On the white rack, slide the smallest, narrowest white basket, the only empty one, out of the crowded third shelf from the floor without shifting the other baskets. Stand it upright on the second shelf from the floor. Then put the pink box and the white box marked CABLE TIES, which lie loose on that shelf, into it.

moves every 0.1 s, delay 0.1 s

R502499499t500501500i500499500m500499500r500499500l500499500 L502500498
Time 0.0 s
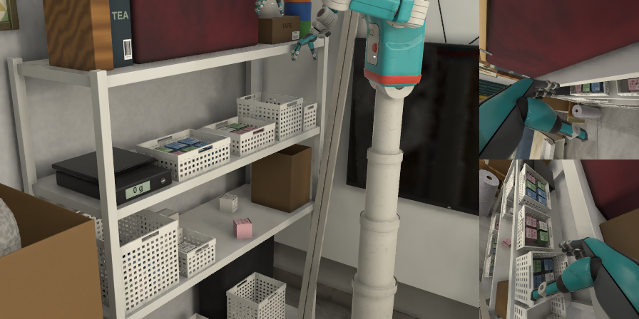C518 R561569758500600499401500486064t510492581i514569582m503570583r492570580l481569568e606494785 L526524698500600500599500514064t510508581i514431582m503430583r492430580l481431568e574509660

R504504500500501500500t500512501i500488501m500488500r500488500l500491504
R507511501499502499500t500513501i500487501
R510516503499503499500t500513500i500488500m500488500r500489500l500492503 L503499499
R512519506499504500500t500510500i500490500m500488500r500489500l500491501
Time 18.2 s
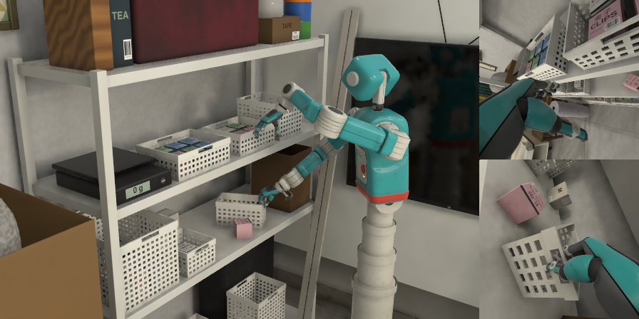C518 R526711753474595519404476488000t511527583i514536583m503534583r491531581l481531572e592657775 L526624698500600500599500514064t510508581i514431582m503430583r492430580l481431568e572602656

R501498499t500498500i500502500m500502500r500502500l500502500
Rt500497499i500504500m500505500r500503499l499504500
Rt500491498i500510499m500511499r500513499l499512501
Rt499477498i500522499m500520500r500525500l500519501
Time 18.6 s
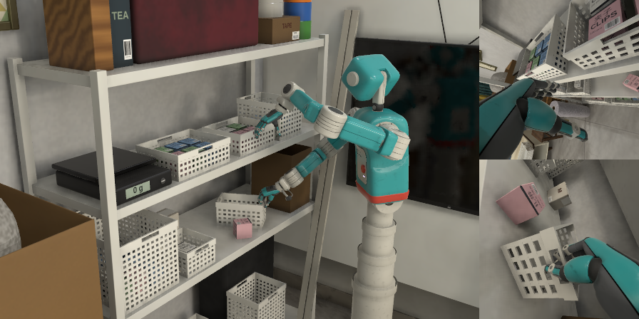C518 R526711753474595519404476488005t511523583i514539583m502537583r491533580l481533572e592657775 L526624698500600500599500514064t510508581i514431582m503430583r492430580l481431568e572602656

Rt499470499i500529499m500530500r500529501l500528498
Ri500521500r501522501l501526495
Rm500515500r501515499l500515496
Ri500504499r501509498l501506497
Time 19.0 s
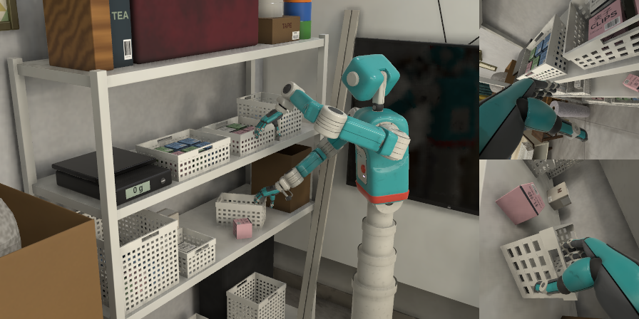C518 R526711753473595519404476488063t510494582i514567583m502566583r491563582l481564570e592657775 L526624698500600500599500514064t510508581i514431582m503430583r492430580l481431568e572602656

Rm500502500l501503499
Rl501502499
Rr500501500
R501498500i500501500l500501500
R501492499
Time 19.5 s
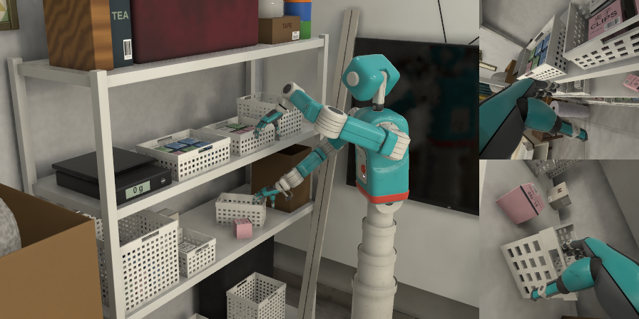C518 R526711753474595519404476488064t510492581i514569582m502570583r492570580l482568568e592657776 L526624698500600500599500514064t510508581i514431582m503430583r492430580l481431568e572602656

R501483499
R501478497500500499500
R501477496
R498483490499499498500
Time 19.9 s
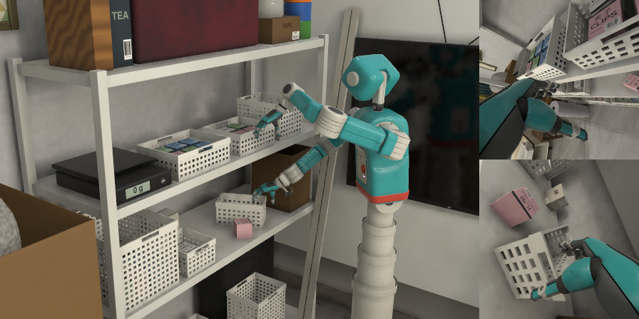C518 R526704753474595519404476488064t510492581i514570582m502570583r492570580l481568568e592653778 L526624698500600500599500514064t510508581i514431582m503430583r492430580l481431568e572602656

R494493482497498496500e486500494
R490501474496496494500
R487506469496495492500
R484507468495495491500
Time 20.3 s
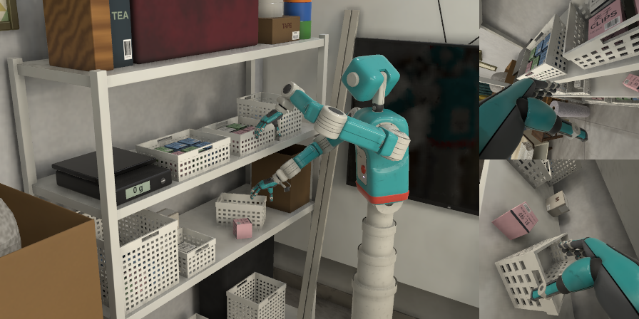C518 R522702745480597514403482485064t510492581i514570582m502570583r492570580l481568568e585654774 L526624698500600500599500514064t510508581i514431582m503430583r492430580l481431568e572602656

R482506470495495492500
R478505473495494494500
R474505475495492496500 L502499499
R474504479495492498500
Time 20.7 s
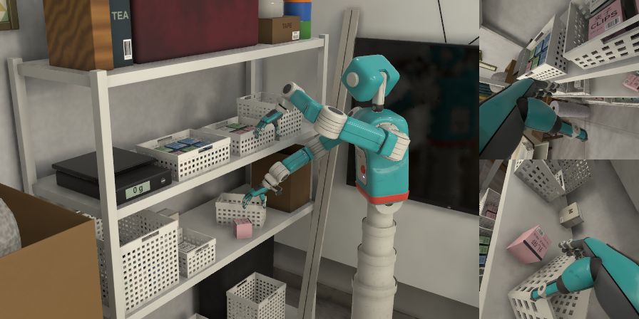C518 R514706733490599506403492478064t510492581i514570582m502570583r492570580l481568568e576655762 L526624698500600500599500514064t510508581i514431582m503430583r492430580l481431568e572602656

R479502484496493500500
R487500490497496500500
hold
R501499499
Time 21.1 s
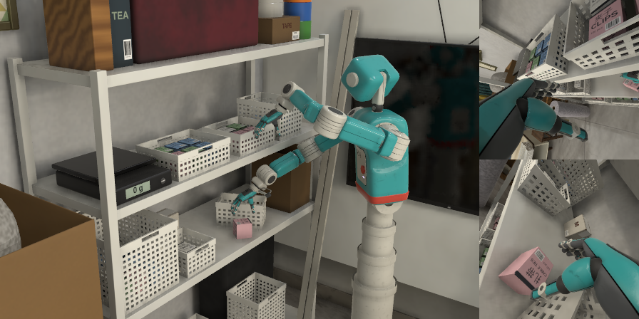C518 R505707727491600500405492470064t510492581i514570582m502570583r492570580l481568568e571654755 L526624698500600500599500514064t510508581i514431582m503430583r492430580l481431568e572602656

hold
hold
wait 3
R504498499500499501500
hold
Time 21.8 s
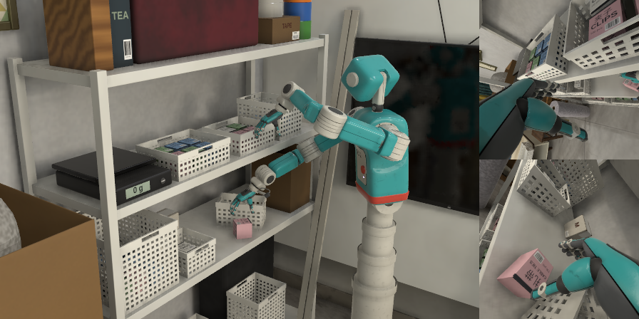C518 R505707727491600500405492470064t510492581i514570582m502570583r492570580l481568568e571654755 L526624698500600500599500514064t510508581i514431582m503430583r492430580l481431568e572602656

R503499499500500500500
hold
hold
hold
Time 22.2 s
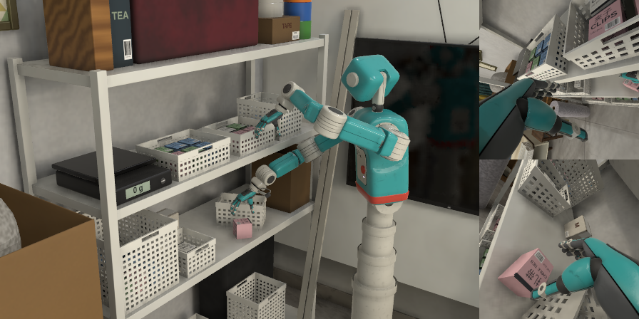C518 R506707727491600500405491470064t510492581i514570582m502570583r492570580l481568568e571654755 L526624698500600500599500514064t510508581i514431582m503430583r492430580l481431568e572602656

R502498499
Re503507493
Re506512490
Re507512489
Re505510488
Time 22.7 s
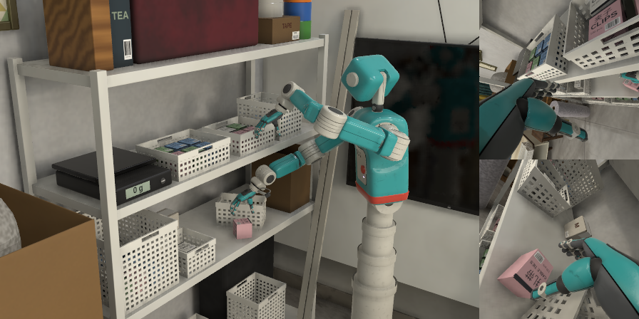C518 R505707727491600500405491470064t510492581i514570582m502570583r492570580l481568568e573658753 L526624698500600500599500514064t510508581i514431582m503430583r492430580l481431568e572602656

Re505509487
Re504508486
Re503506488
hold
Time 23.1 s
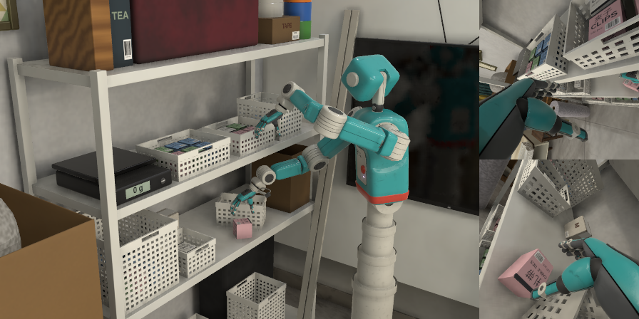C518 R506707727491600500405491470064t510492581i514570582m502570583r492570580l481568568e576662749 L526624698500600500599500514064t510508581i514431582m503430583r492430580l481431568e572602656

hold
hold
R502498500 L502500499
L502502499
Re499504499 L502504498e500504500
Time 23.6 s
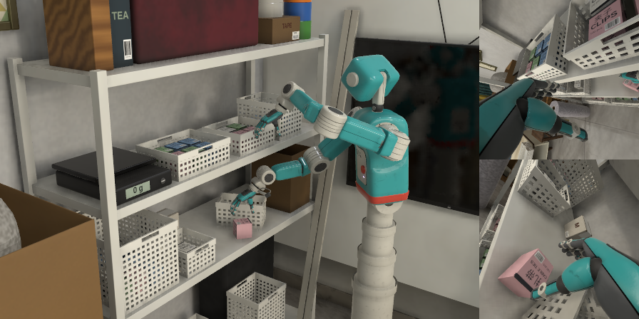C518 R506707727491600500405491470064t510492581i514570582m502570583r492570580l481568568e576662748 L526624698500600500599500514064t510508581i514431582m503430583r492430580l481431568e572602656

Re499507500 L502506498e500506500
R502498499e499509502 L501508499e499509501
Re498509503 L501510499e499511501
Re498511503 L502512499e499513500
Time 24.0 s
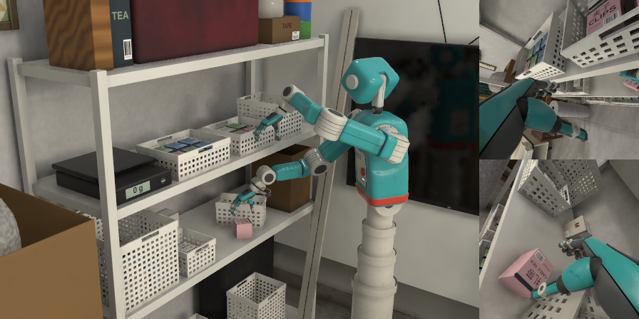C518 R506707727491600500405491470064t510492581i514570582m502570583r492570580l481568568e576666750 L526628698500600500599500514064t510508581i514431582m503430583r492430580l481431568e572605656

Re498513503 L502514499e498515500
Re497514503 L502516499e498517500
Re496516504 L502517499e498518500
Re496517504 L502518499e498520500
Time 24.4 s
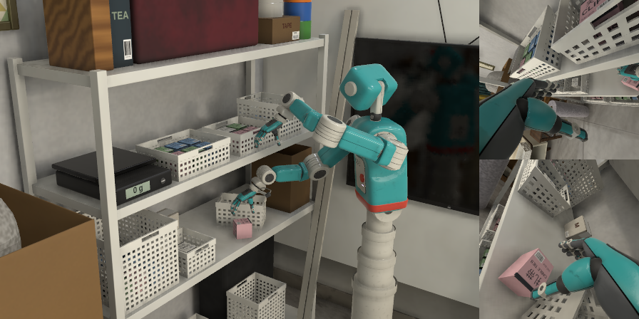C518 R506707727491600500405491470064t510492581i514570582m502570583r492570580l481568568e576673752 L526634698500600500599500514064t510508581i514431582m503430583r492430580l481431568e571611655

Re495517504 L502519499e497521500
Re494517503 L501520499e497522500
Re494517503 L501522499e497523500
R502498499e493517502 L502523499e497523499
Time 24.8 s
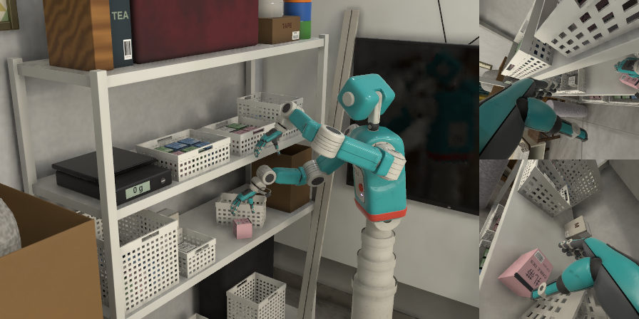C518 R506707727491600500405491470064t510492581i514570582m502570583r492570580l481568568e575680754 L526643698500600500599500514064t510508581i514431582m503430583r492430580l481431568e570620655

Re493517502 L502523499e497523499
Re492517501 L502522499e497523499
Re492516501 L502522499e496524499
Re491515501 L502523499e496523499
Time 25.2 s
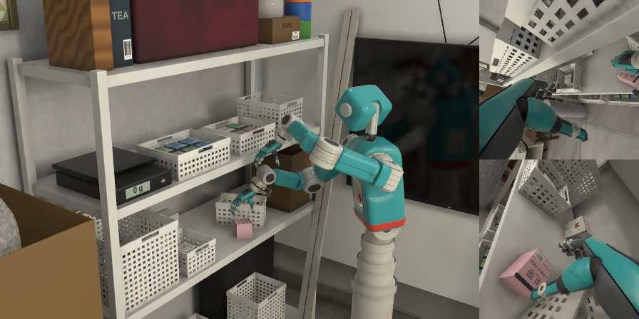C518 R506706727491600500405491470064t510492581i514570582m502570583r492570580l481568568e572688755 L526653698500600500599500514064t510508581i514431582m503430583r492430580l481431568e569629654

Re491515501 L501523499e496523499
Re491515500 L501522499e496523500
R501499500e490514499 L502520499e496523500
Re490514499 L502519499e497522500
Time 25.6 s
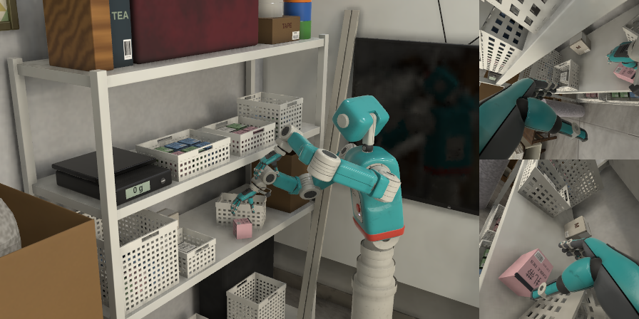C518 R506706727491600500405491470064t510492581i514570582m502570583r492570580l481568568e570693756 L526661698500600500599500514064t510508581i514431582m503430583r492430580l481431568e568636653

Re490514499 L502518499e497521500
Re490514499 L502517499e497521500
Re490513498 L502516499e497520501
Re491511498 L502514499e497517501
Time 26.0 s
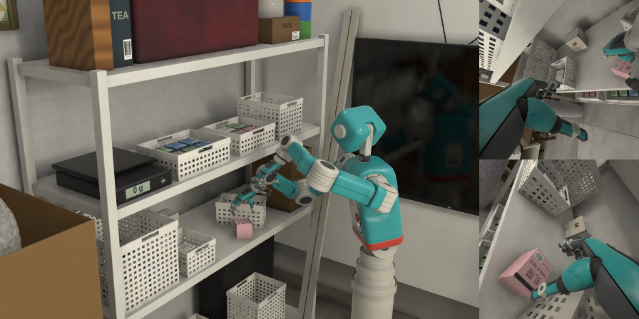C518 R506707727491600500405491470064t510492581i514570582m502570583r492570580l481568568e565700756 L526670698500600500599500514064t510508581i514431582m503430583r492430580l481431568e567647653

R502500499e493508498 L502512500e497514500
Re494506499 L501510500e498512500
L501508499e498510500
L502507499e498508500
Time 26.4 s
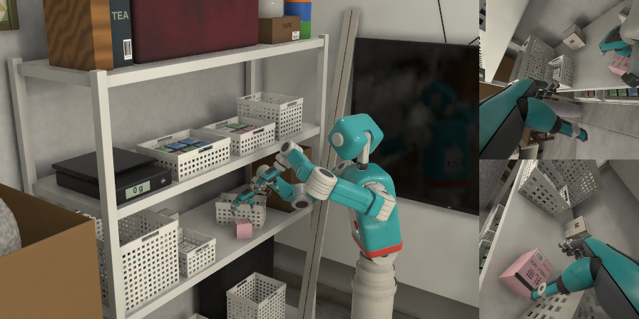C518 R506707727491600500405491470064t510492581i514570582m502570583r492570580l481568568e563703756 L526675698500600500599500514064t510508581i514431582m503430583r492430580l481431568e566651653

R501500499 L502504499e498506501
hold
hold
hold
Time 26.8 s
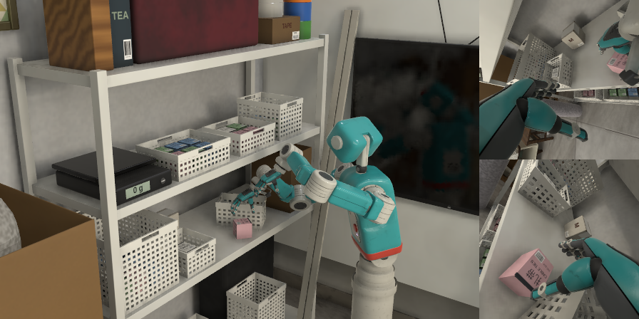C518 R506707727491600500405491470064t510492581i514570582m502570583r492570580l481568568e562704756 L526676698500600500599500514064t510508581i514431582m503430583r492430580l481431568e566652653

hold
R500510501500501501500
R499519502
R500523501501501501500
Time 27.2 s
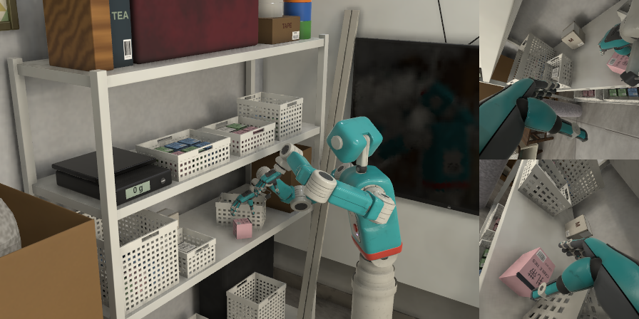C518 R505711727490600500405491471064t510492581i514570582m502570583r492570580l481568568e564706757 L526676698500600500599500514064t510508581i514431582m503430583r492430580l481431568e566652653

R501523500
R501519500
R501514500
R501508500
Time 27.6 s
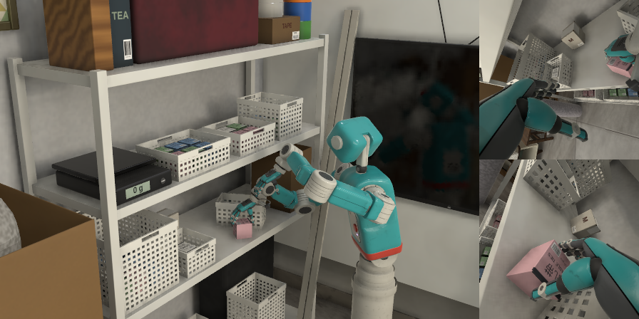C518 R505719727490599501405490471064t510492581i514570582m502570583r492570580l481568568e567709757 L526676698500600500599500514064t510508581i514431582m503430583r492430580l481431568e566652653

hold
hold
Rt500503501m500495500r500495500l500496502
hold
Rr500495500l500496502
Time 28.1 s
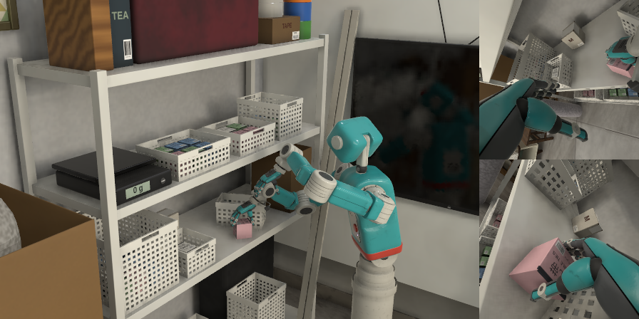C518 R505720728490599501405490471064t510492581i514571582m502567583r492568580l482566569e567709757 L526676698500600500599500514064t510508581i514431582m503430583r492430580l481431568e566652653

Rt500501500m500495500r500495500l500499500
Rm500495500r500495500
Rr500495500
Rt500508502i500496501m500501500r500499500l500499501
Rt500515503i500494502m501500500r500499500
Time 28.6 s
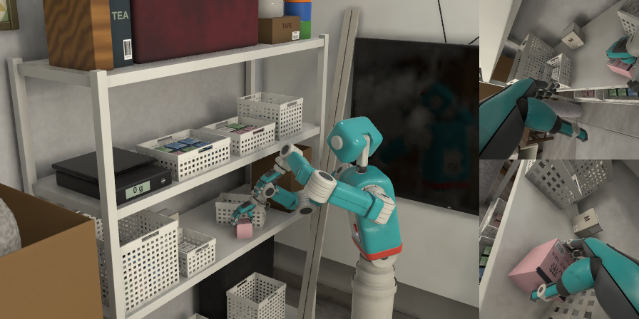C518 R505720728490599501405490471064t510492581i514570582m502562583r492562580l482563571e567709757 L526676698500600500599500514064t510508581i514431582m503430583r492430580l481431568e566652653

Rt500520503i500492502m500498500r500498500
Rt499517502m500496500
Rt499514502i500491502m500495500r500496501l500499500
Rt498513502i500492502
Ri500493502l500499500
Rr501497500l500498501
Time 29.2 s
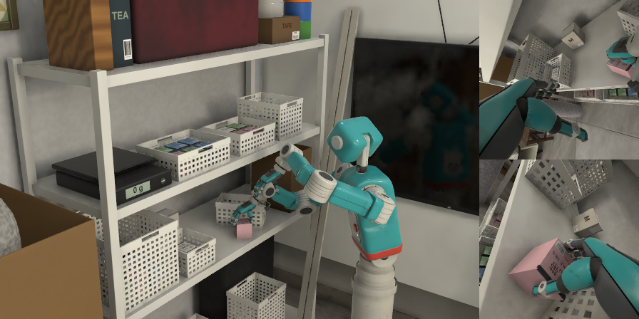C518 R505720728490599501405490471061t510495582i514568583m502563583r491563580l482563570e567709757 L526676698500600500599500514064t510508581i514431582m503430583r492430580l481431568e566652653

R502494499499500501500
R502484499499501502500
R503473500498503506500
R505465500497505511500
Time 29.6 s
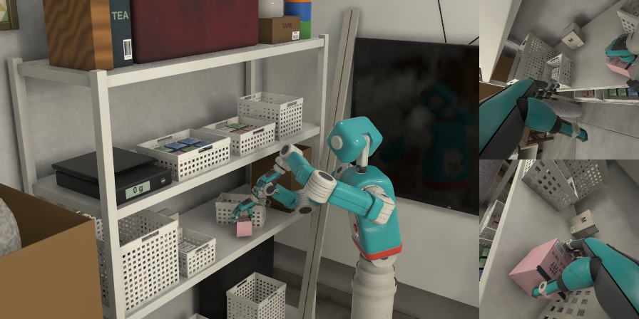C518 R505714728486599499405486473061t510495582i514568582m502563583r492563580l482563570e566708758 L526676698500600500599500514064t510508581i514431582m503430583r492430580l481431568e566652653

R507463500497506514500
R507465500496507515500
R507468503496508515500
R508470507497508515500
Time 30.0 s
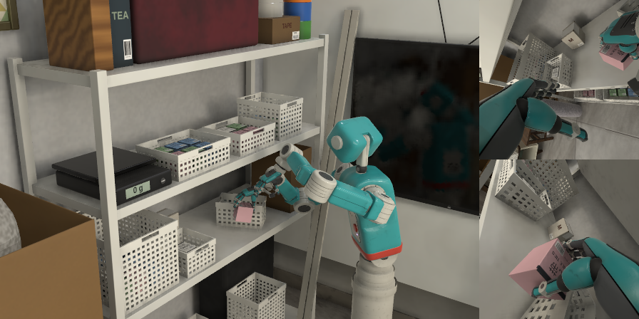C518 R507699728466594496408465484061t510495582i514568582m502563583r492563580l482563570e566708759 L526676698500600500599500514064t510508581i514431582m503430583r492430580l481431568e566652653

R509474512499509514500
R510479517500510512500
R510484522501510509500
R511488527502510507500
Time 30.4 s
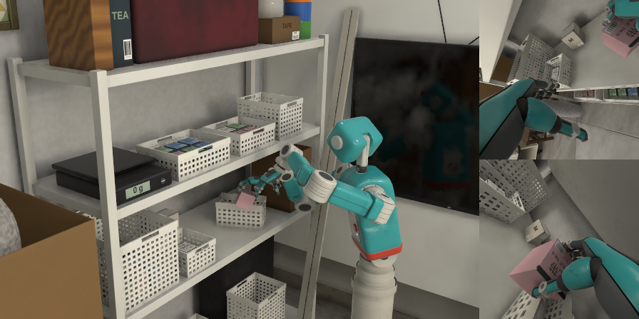C518 R510690735450586501414450496061t510495582i514568582m502563583r492563580l482563570e569708762 L526676698500600500599500514064t510508581i514431582m503430583r492430580l481431568e566652653

R511492531503511506500
R510496533503511504500
R507500530502509501500
R503504522502507498500
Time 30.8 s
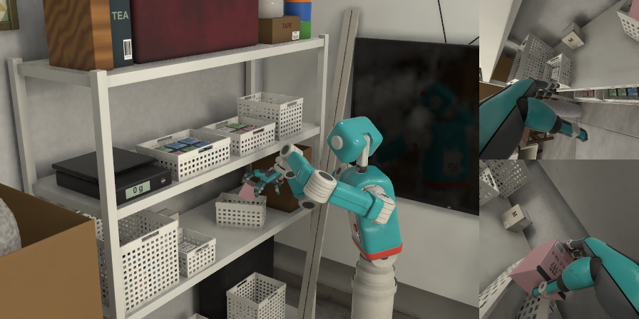C518 R514688749446583512417445507061t510495582i514568582m502563583r492563580l482563570e574708769 L526676698500600500599500514064t510508581i514431582m503430583r492430580l481431568e566652653

R501505513501504497500
R501503505
hold
hold
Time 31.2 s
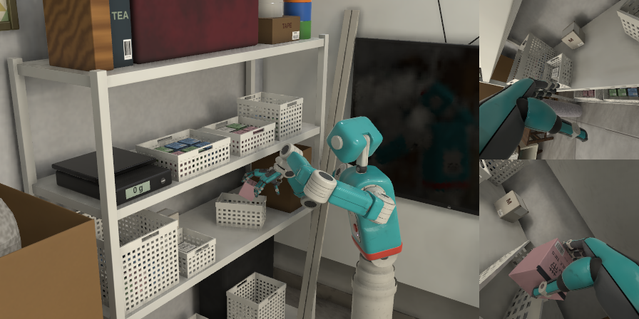C518 R514690752449585514416447510061t510495582i514568582m502563583r492563580l482563570e576708770 L526676698500600500599500514064t510508581i514431582m503430583r492430580l481431568e566652653

hold
hold
R500499500
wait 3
R498508503500501497500
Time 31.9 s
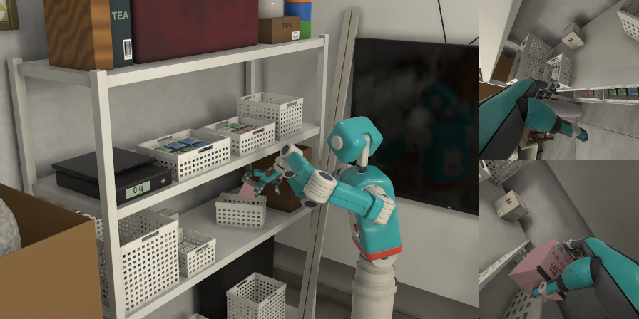C518 R513690753449585514416447509061t510495582i514568582m502563583r492563580l482563570e576708770 L526676698500600500599500514064t510508581i514431582m503430583r492430580l481431568e566652653

R495517506499502493500
R494522508498502489500
R494523507497502487500
R496521505497502486500
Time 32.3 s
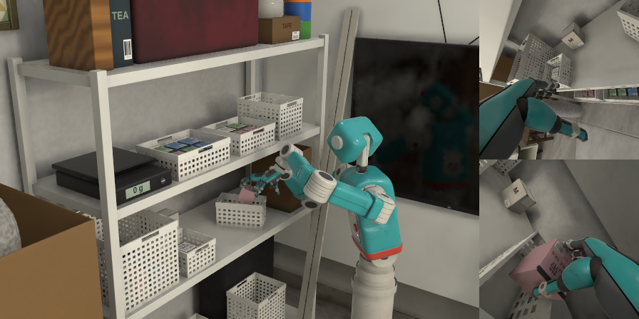C518 R511699756461591513409460513061t510495582i514568582m502563583r492563580l482563570e576708770 L526676698500600500599500514064t510508581i514431582m503430583r492430580l481431568e566652653

R498517503497502486500
R500514501496503486500
R502512500496503486500
R503513499496503487500
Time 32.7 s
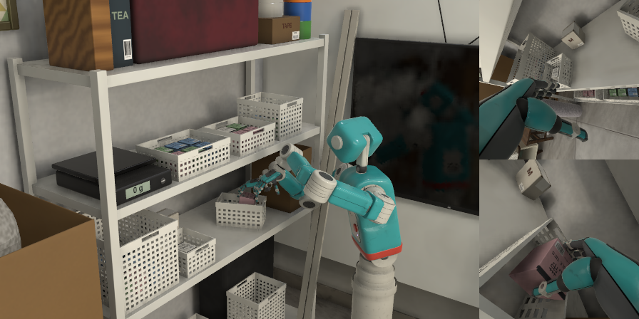C518 R511706757481598509404480518061t510495582i514568582m502563583r492563580l482563570e573707768 L526676698500600500599500514064t510508581i514431582m503430583r492430580l481431568e566652653

R503516499497502489500t500514502m500497500r500497500l501499501
R502518499497502491500
R501518498498501494500
R501515498499501497500
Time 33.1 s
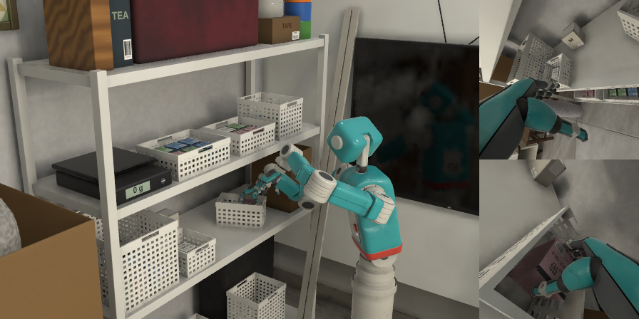C518 R511714756495600505403494521060t511496582i514568583m502563583r492563580l482563571e573708767 L526676698500600500599500514064t510508581i514431582m503430583r492430580l481431568e566652653

R502511499500500498500
R502506500
hold
hold
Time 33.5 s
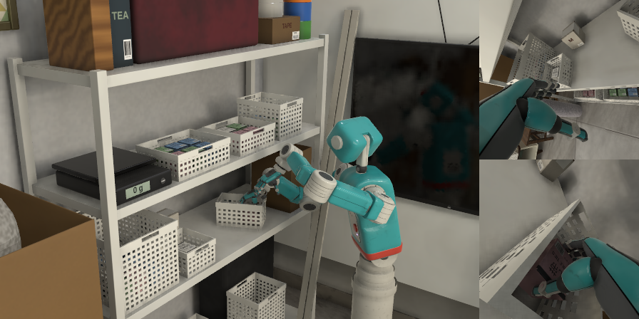C518 R511717756497600505402496521060t511496582i514568583m502563583r492563580l482563571e574709766 L526676698500600500599500514064t510508581i514431582m503430583r492430580l481431568e566652653

hold
Rt499506501i500496501m500498500r500498500
R501498499t499500500i500499500m500500501r500501500
Rt500498500i500501500m500502500r500502500l500502499
Rt500499500m500504500r500504500l500503499
hold
